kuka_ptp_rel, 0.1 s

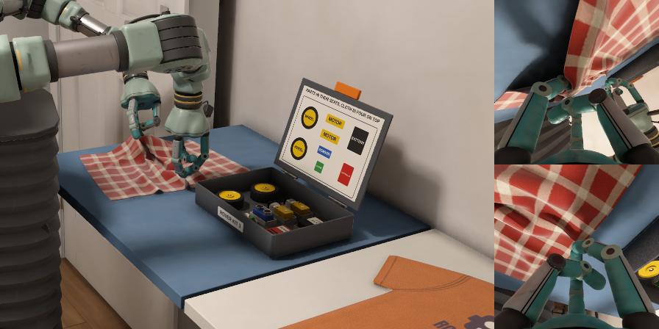R joints 99 -1 -116 80 -98 79 -54, 500 58 817, 0 -1 -100, 29 -96 1, 10, tips 0 28 100, 5 -1 143, -6 3 144. L joints 90 66 -112 103 -66 51 -6, 457 247 825, 8 -68 -73, 99 -3 14, 48, tips 0 -28 103, 4 -3 145, -55 -31 149. Torso joints 293. Base. Camera 94 -1545 1494, 30 88 -37, 95 -30 6

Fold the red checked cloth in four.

R: GRIP(0.0)
L: GRIP(37.7)
L: SET_middle({middle_x 6.3, middle_y 3.6, middle_z 0.8})
